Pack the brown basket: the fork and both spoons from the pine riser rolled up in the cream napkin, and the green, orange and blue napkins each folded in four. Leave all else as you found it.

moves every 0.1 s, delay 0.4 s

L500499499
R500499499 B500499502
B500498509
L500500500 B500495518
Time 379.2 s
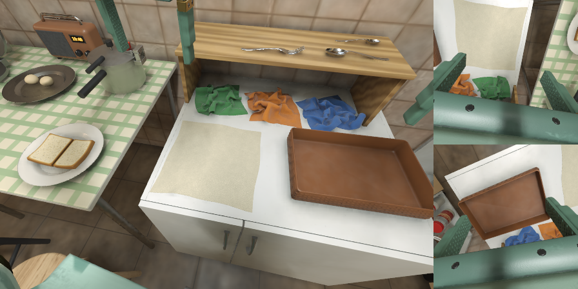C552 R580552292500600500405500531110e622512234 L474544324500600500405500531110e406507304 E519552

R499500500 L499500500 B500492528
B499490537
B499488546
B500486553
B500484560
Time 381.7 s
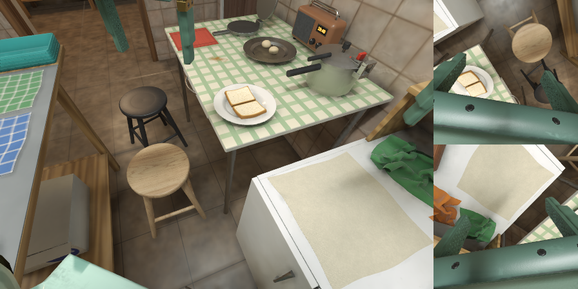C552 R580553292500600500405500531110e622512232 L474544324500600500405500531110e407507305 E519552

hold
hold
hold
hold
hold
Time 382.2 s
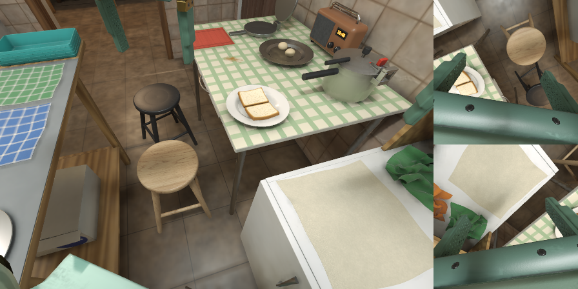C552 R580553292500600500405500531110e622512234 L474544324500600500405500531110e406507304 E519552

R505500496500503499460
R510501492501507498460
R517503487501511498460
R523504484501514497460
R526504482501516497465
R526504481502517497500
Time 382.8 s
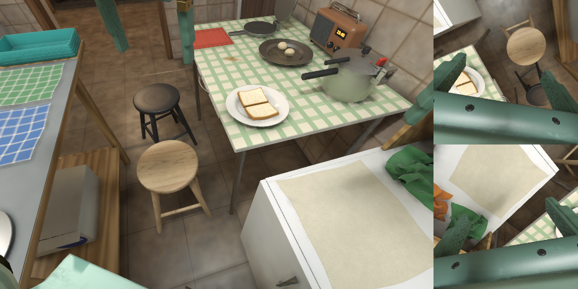C552 R581553291501600500405501532108e622512233 L474544324500600500405500531110e406507304 E519552

R526504481502517497500
R526504482502517497500
R526504482502517498500
R526504482502517498500
R527504481502518498500
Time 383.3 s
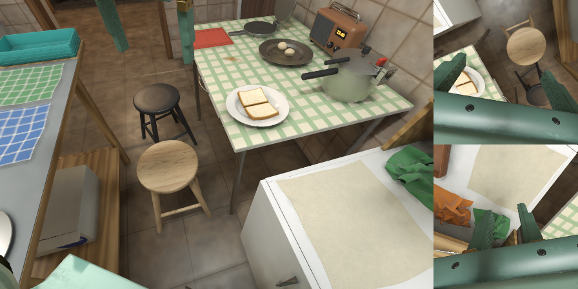C552 R592555284506600502417504556035e627516222 L474544324500600500405500531110e406507304 E519552

R526504482502517498500
R526504482502517499500
R526504482502517499500
R526504482502517499500
R526504483502517499500
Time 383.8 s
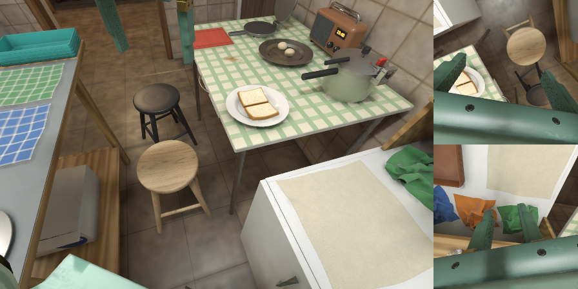C552 R607557274510599504439503579035e631522208 L474544324500600500405500531110e406507304 E519552

R526504483502517499500
R526504482502517499500
R526504482502518499500
R526504482502518500500
R527504483502517500500
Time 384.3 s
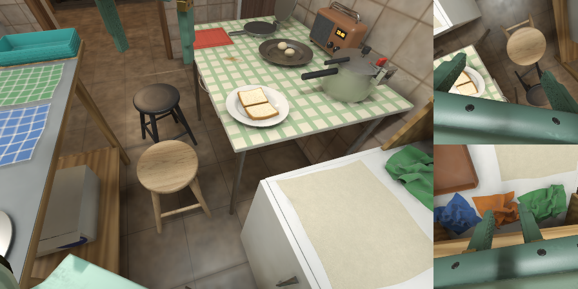C552 R621560265513599504467500594035e632529196 L474544324500600500405500531110e406507304 E519552

R526504483502517500500
R526504483503517499500
R526504482503517499500
R526504482502517500500
R526504483502518501500
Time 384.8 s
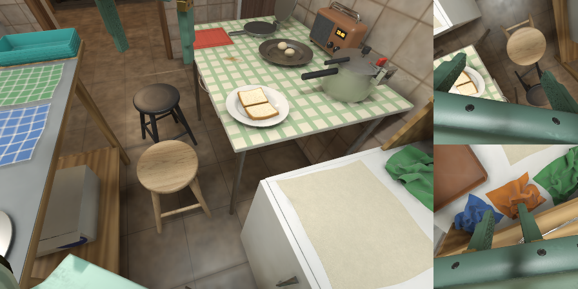C552 R634562257514599504495496600035e632537187 L474544324500600500405500531110e406507304 E519552

R527504483502518500500e496502489 Le501500500
R527504482502517500500e497500488
R526503482502517500500e497499490
R526503483503518501500e497498492 Le500500500
R526504483502518501500e497497494
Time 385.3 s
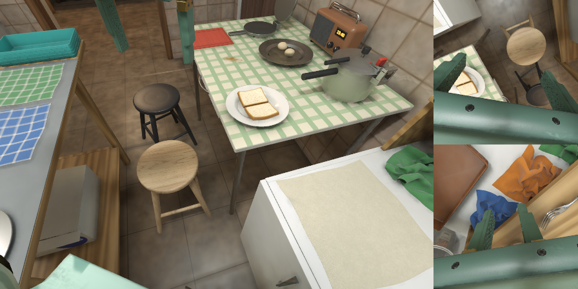C552 R649564247514599505530491595035e630543181 L474544324500600500405500531110e406507304 E519552

R525504484502517501500e498496495 Le500501500
R525502484502517502500e498496497
R525503483501517502500e499495500
R525503484501517502500
R525504484501517502500
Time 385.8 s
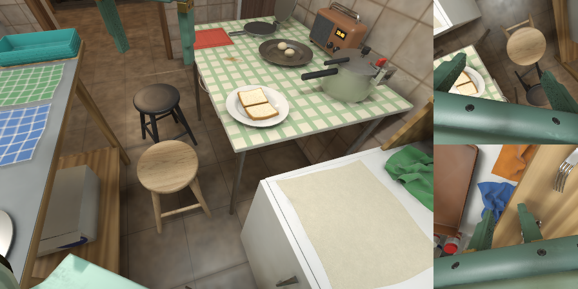C552 R664567239513599504559489580035e628543176 L474545324500600500405500531110e406508304 E519552

R525503484501517502500
R525503484501517502500
R524503484500517502500
R523503485500516502500
R517502489500512502500
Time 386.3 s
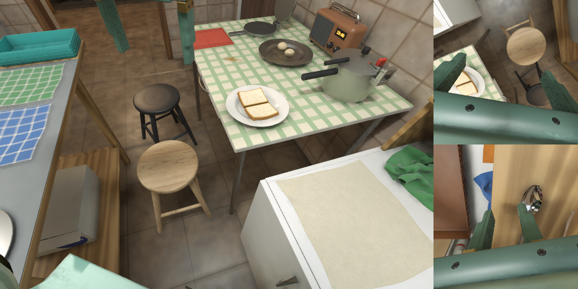C552 R677569230510599503581490557035e628540176 L474545324500600500405500531110e406507304 E519552

R511501493500507501500
R505500496500503500500
hold
hold
hold
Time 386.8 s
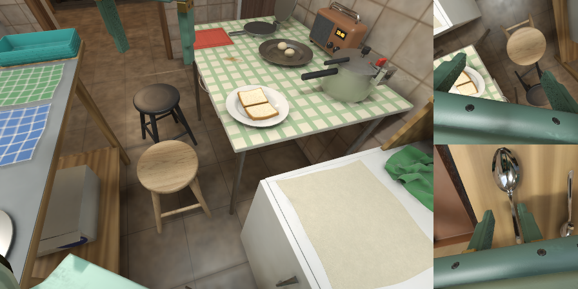C552 R688571223506600502594494533035e630539182 L474545324500600500405500531110e406507304 E519552

hold
hold
R500499500
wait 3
R500504499
R501508499499500501500
R501512499499500502500
R501513500
R501514499500499502500
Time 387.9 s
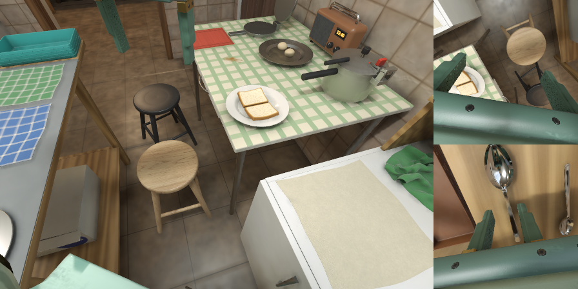C552 R690571222505600502595495529035e630539182 L474545324500600500405500531110e406507304 E519552

R501513498500499502500
R501512499500500502500
R501510499499500501500
hold
hold
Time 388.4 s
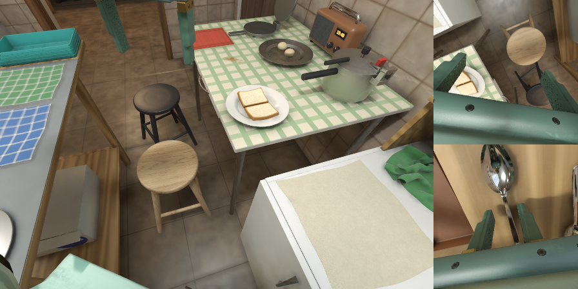C552 R691577222502600501595498530035e631539183 L474545324500600500405500531110e406507304 E519552

hold
hold
R500500499500500500493
hold
R500500500500500500493
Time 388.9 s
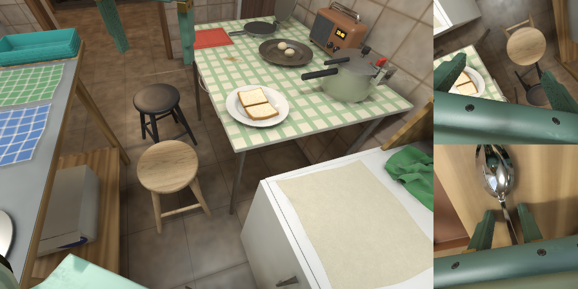C552 R692581222500600500595500531035e631539184 L474545324500600500405500531110e406507304 E519552

hold
R500499500500500500493
hold
R499499499500500500495
hold
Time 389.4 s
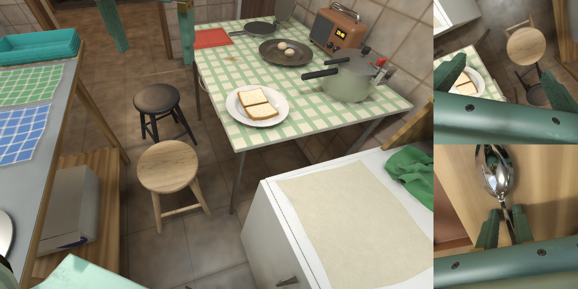C552 R692582222500600500595500531021e631539184 L474545324500600500405500531110e406507304 E519552

R500500500501500500497
R500500500
hold
hold
R499495500500500500497
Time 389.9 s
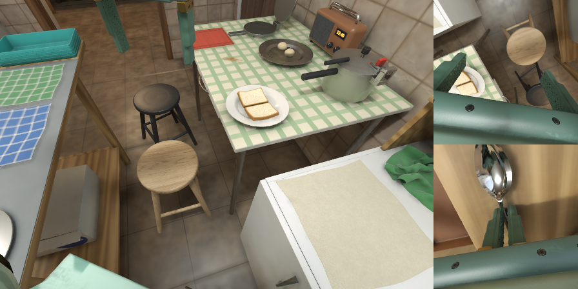C552 R692581222500600500595500531006e631539184 L474545324500600500405500531110e406507304 E519552

R498488500500500499504
R495481502501500497500
R491478503501500496500
R482484508501500498500
R473493514
R465499519e497506487
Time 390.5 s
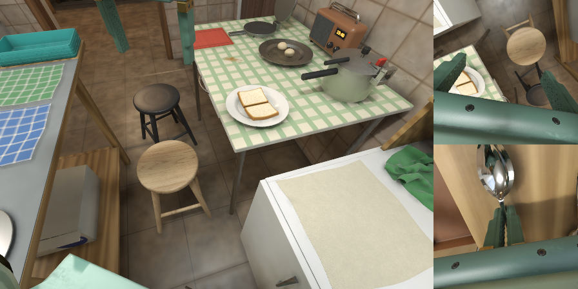C552 R691578222502600500595498531006e631539183 L474545324500600500405500531110e406507304 E519552

R459500522
R456500525
R455501525501501501500
R455501526
R456501526
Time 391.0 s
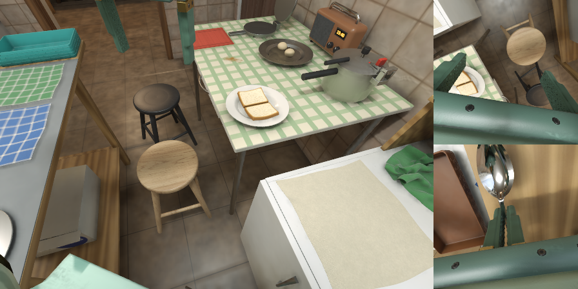C552 R678573229505600501595495531006e629540177 L474544324500600500405500531110e406507304 E519552

R456501526
R456502526
R456505526
R457509526500500502500
R458513526
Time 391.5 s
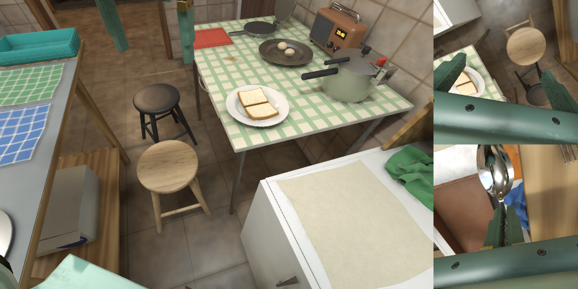C552 R655573242506600502595494530006e628541175 L474544324500600500405500531110e406507304 E519552

R459517526
R461520525500500502500
R461522525
R463524525
R464527523500500502500e505499528
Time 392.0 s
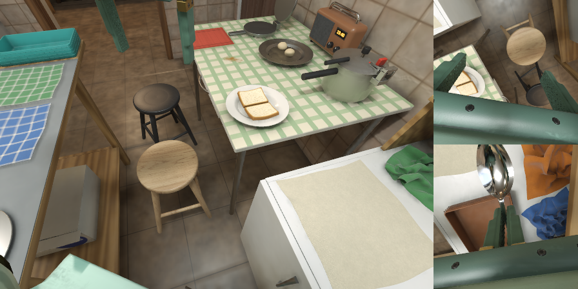C552 R635577254505600501595495530006e630540182 L474544324500600500405500531110e406507304 E519552

R465529522e504498529
R465529522501500502500
R466530522
R467532522500500502500
R468533521
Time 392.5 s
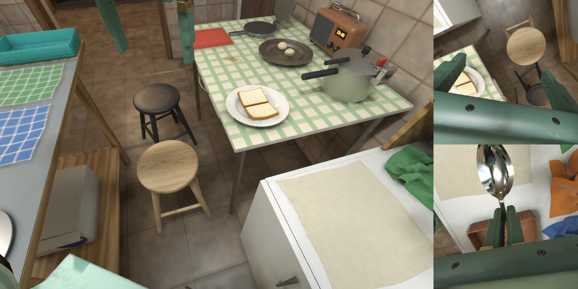C552 R616589266503600500595497530006e633539196 L474545324500600500405500531110e406507304 E519552

R469534520
R469535520
R470535519500500501500
R473532517
R476529515
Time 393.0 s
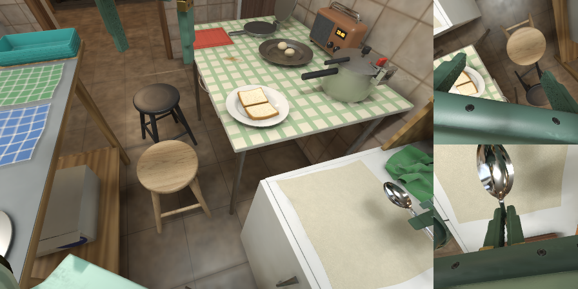C552 R597607278501600500595499530006e633542214 L474544324500600500405500531110e406507304 E519552

R478527513
R481526511
R486524508
R492520505
R496515502
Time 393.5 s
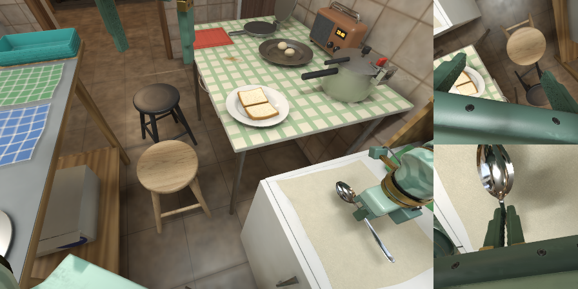C552 R582624287500600499596500530006e628551232 L474544324500600500405500531110e406507304 E519552

R499511501
R500508500
R500506499
R500503499
hold
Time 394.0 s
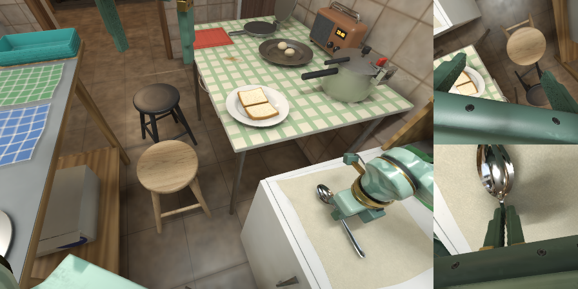C552 R577634291500600500595500530006e624558239 L474544324500600500405500531110e406507304 E519552

hold
R500500500500500500524
hold
hold
hold
hold
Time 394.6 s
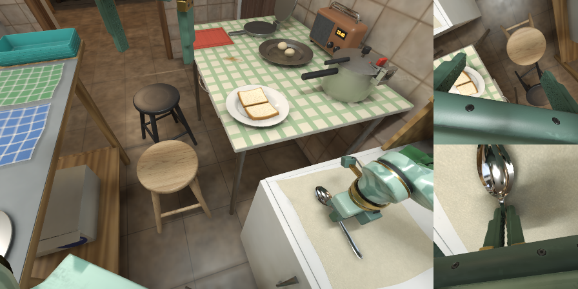C552 R577637291500600500595500530006e623559239 L474544324500600500405500531110e406507304 E519552

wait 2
R500493499
R501486499
R502478499
R504472498
R507467498
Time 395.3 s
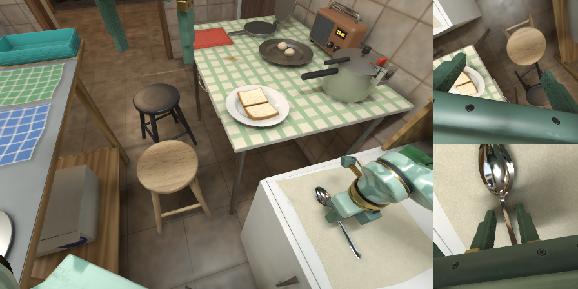C552 R577637291500600500595500530030e623559239 L474544324500600500405500531110e406507304 E519552

R509465497
R514462496
R519458495500500499500
R524457495
R527459495501500498500
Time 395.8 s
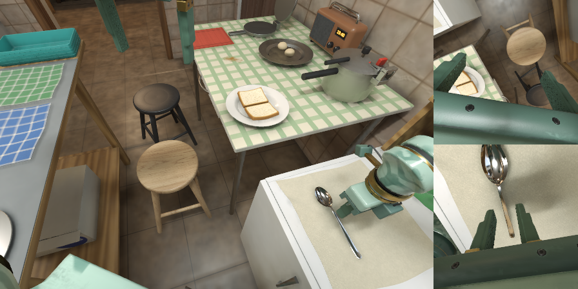C552 R579625290500600500595500530030e626553236 L474544324500600500405500531110e406507304 E519552

R530462494
R532463494500499498500
R534465494500499497500
R536467494500499497500
R538468494
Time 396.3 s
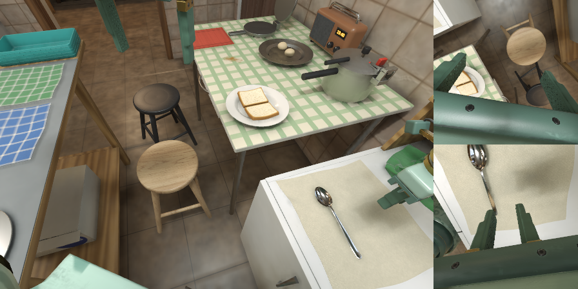C552 R591602288502600502595498530030e630542227 L474544324500600500405500531110e406507304 E519552

R539470494500499498500
R541473493500499497500e501489484
R543476493e501490484
R544480494500500498500
R546484494500499498500
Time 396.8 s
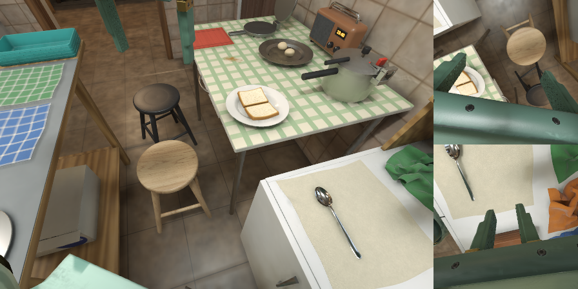C552 R610584285505600502595495531030e633535216 L474544324500600500405500531110e406507304 E519552

R547487493
R548490493
R549493494500499499500
R549495495
R545497497
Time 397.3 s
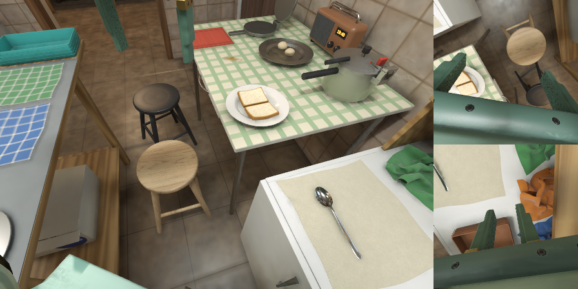C552 R634573281507600503594492533030e633531208 L474544324500600500405500531110e406507304 E519552

R540499499500499499500
R534503501500499500500
R528506502499499501500
R520506502499500501500
R512504502499500501500
